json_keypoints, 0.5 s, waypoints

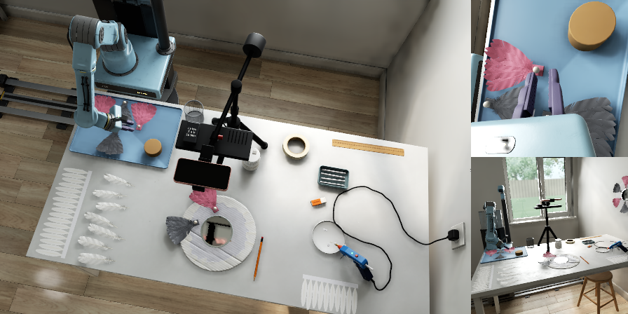R 433 175 67, -23 69 -68, 95 31 -1, 19. Base. Camera 1143 684 1617, -40 -4 -92, -18 98 4
{"arm": {"points": [460.7, 92.2, 149.1, 414.5, 169.4, 67.3, 451.8, 181.4, 67.0]}, "base": [0.0, 0.0, 0.000]}

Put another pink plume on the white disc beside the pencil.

{"arm": {"points": [448.1, 76.5, 144.1, 397.7, 152.7, 63.9, 434.3, 166.6, 63.6]}, "base": [0.0, -0.2, 0.000]}
